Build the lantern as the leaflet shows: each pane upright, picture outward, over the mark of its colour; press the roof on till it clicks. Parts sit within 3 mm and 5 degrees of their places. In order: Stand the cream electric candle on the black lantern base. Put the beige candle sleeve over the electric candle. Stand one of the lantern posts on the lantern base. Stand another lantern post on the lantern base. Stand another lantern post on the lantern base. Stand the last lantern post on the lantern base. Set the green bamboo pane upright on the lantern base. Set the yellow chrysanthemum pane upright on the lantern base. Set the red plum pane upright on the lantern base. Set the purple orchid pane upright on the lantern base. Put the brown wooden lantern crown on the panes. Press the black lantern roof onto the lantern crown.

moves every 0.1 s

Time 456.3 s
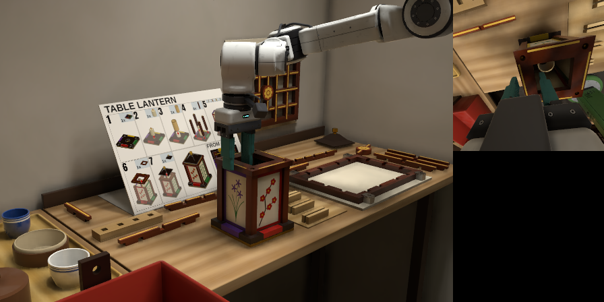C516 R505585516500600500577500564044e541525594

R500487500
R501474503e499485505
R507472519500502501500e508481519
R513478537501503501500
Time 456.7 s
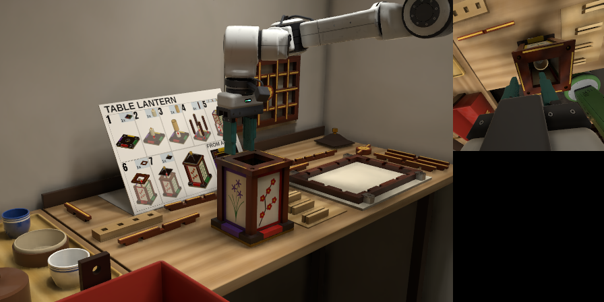C516 R507577522499600500578501562044e542520598

R517485550501504501500
R519490555502505501500
R521494558502506500500e543493544
R522496560502505500500e547492541
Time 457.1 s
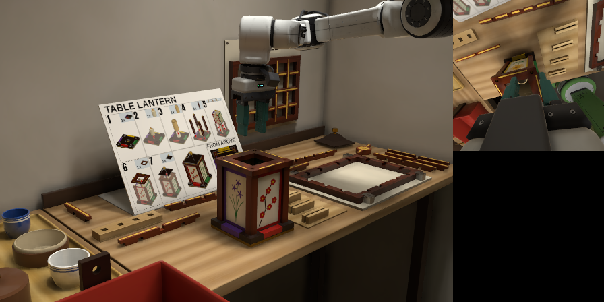C516 R516573545498600502583501556044e558517616

R523497561502505501500e552494538
R524498561502506501500e556494535
R524499560502506501500
R525500560503505501500
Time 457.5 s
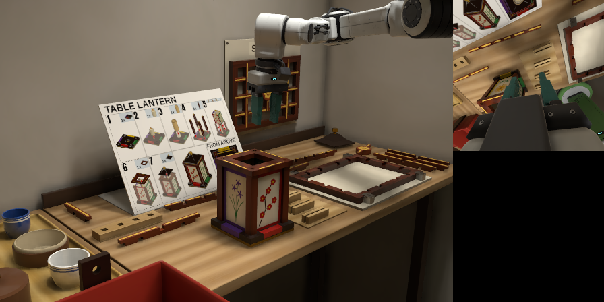C516 R526572570496600505587501550044e582515631

R525500560503505501500
R526501560502506500500e563495516
R526502560502506500500e561492511
R527503560503506501500e560494506
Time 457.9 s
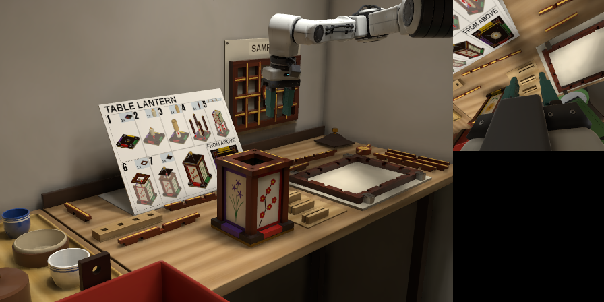C516 R537573596496600508591500542044e608513638

R527505559503506501500e558497502
R527505559502505501500e556498498
R528506558502505501500e552497495
R529506558503506501500
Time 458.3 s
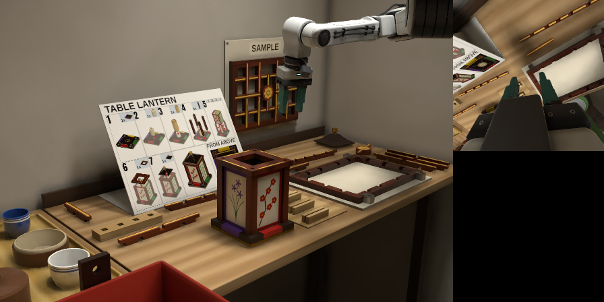C516 R549575620495599512594501535044e633512637

R529508558503506500500
R529508558502506500500e537500490
R530509557502505501500e531498490
R530510557503505501500e528500490
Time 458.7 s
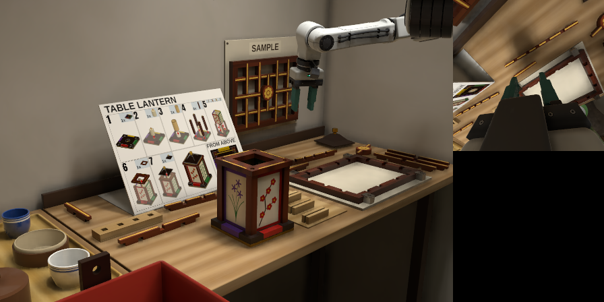C516 R560578642495599515596500528044e649512632

R531511556503506500500e522504491
R531512556502506500500e518504492
R532513555502505501500e515503493
R532513555503505501500e512504494
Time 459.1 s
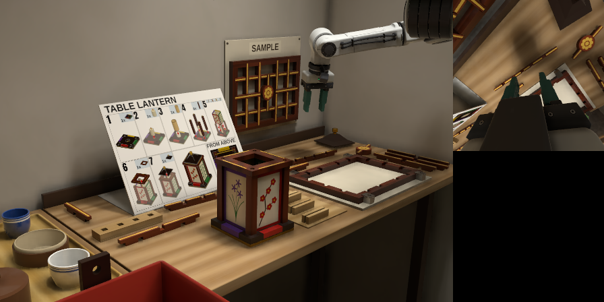C516 R576584669496598518598500519044e657513629

R532514555503506500500e508506495
R532515554503506500500e502507498
R533516553503505500500e501508498
R533516552503505500500e497509500
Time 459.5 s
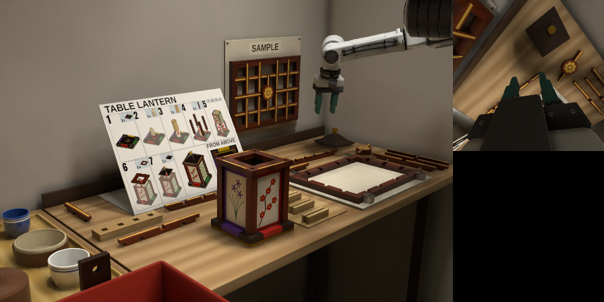C516 R590591691497597522599500512044e659516628

R530516549502505500500e492509502
R528517546502505500500e488510503
R526517542502504500500e486509504
R524517537502504500500
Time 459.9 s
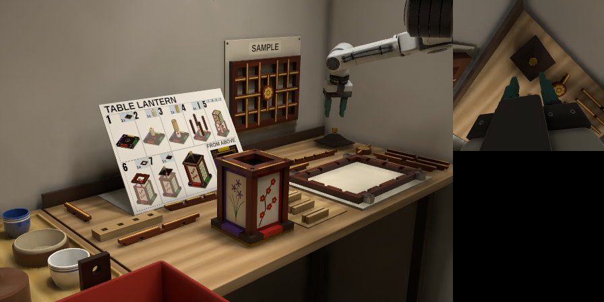C516 R603598710499597524600500505044e654520629

R516517526502503500500
R508516515
R502510506
hold
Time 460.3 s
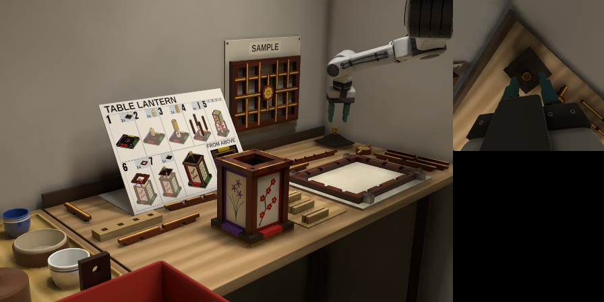C516 R606604716499597525600500503044e649524630

hold
R499500499
hold
hold
R497511501
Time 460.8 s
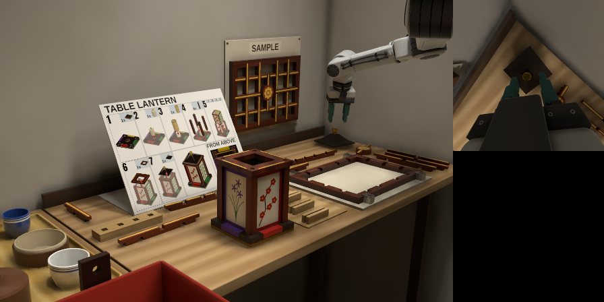C516 R606604716500597526600500503044e649524630

R495523502500500501500
R495528501
R498522501e490510500
R500513500
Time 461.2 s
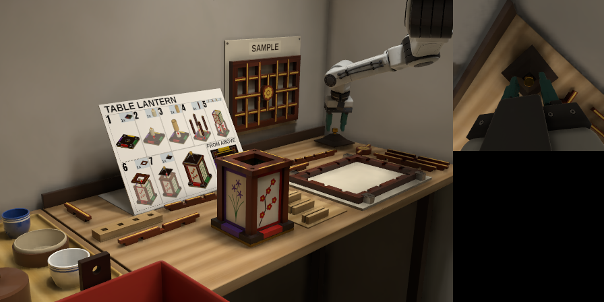C516 R605614716499597525600501503044e645530630

R500504500
hold
R500500500500500500460
R500500500500500500460
R500499500500500500460
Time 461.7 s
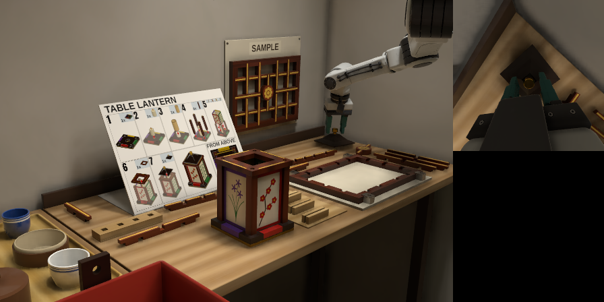C516 R604615717499597526600501503044e644530630

hold
hold
R500500499500500500462
hold
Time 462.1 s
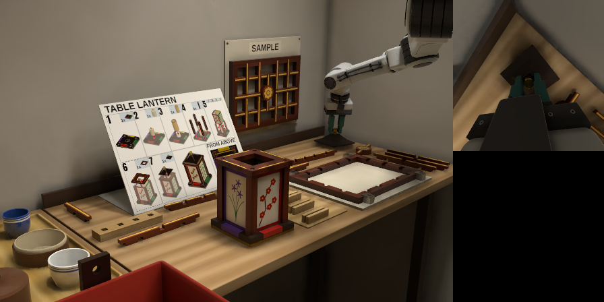C516 R604615717499597526600501503022e644530630

R500500500
hold
hold
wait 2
R497488496500498500500
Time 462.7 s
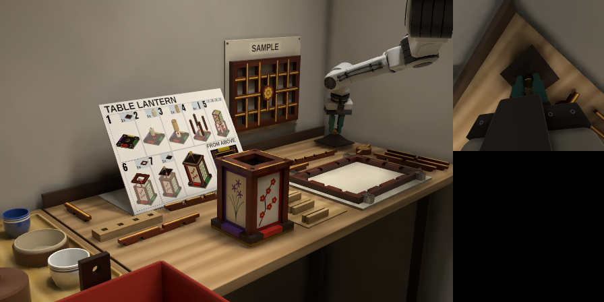C516 R604615716499597526600501503021e644530630

R492476490500495500500
R482469480500488500500
R473470469500482500500e522481497
R466471461500478500500e520480497
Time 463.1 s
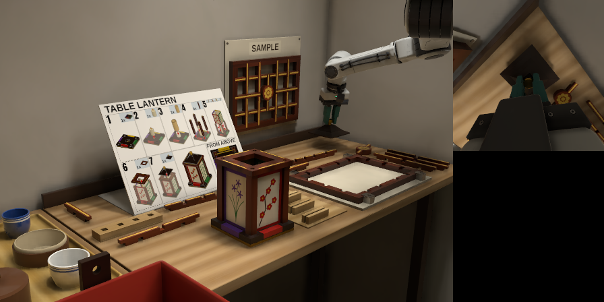C516 R596602707494596526597500523021e652524629

R464474456500476500500e517481497
R463476452499475500500e512484498
R462477450499473500500e508485499
R461477448500472500500e505486500
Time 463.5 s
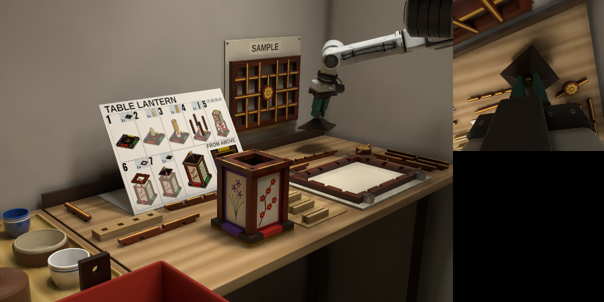C516 R580592687485597522582500557021e658517628

R462479447500472500500e501484502
R464480446499472500500e498485503
R464480445499472500500e495486504
R465481444499471500500e490486506
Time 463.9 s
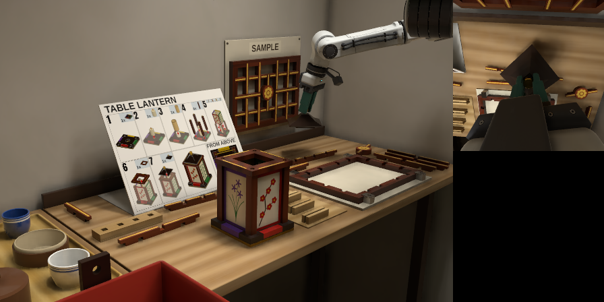C516 R566585667479597515557500582021e658511629

R466482443499471500500e487486507
R467483442500471500500e483487508
R467483441500471500500e479489509
R469484441499471500500e476491509
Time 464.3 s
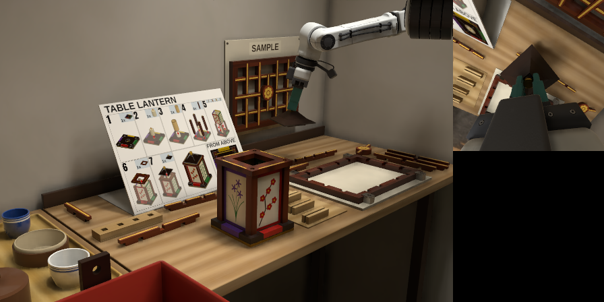C516 R551577640475597504513499599021e651505632

R471485440499471500500e474490509
R472486439500471501500e470490510
R474489438500471500500
R475488439499471500500
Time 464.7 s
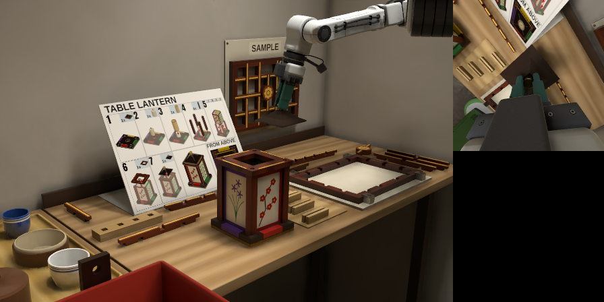C516 R540572617475597495476499597021e638502636

R476489438499471500500
R477490437500471500500e451492505
R479491437500471500500e447493502
R480492437499471500500e445495499
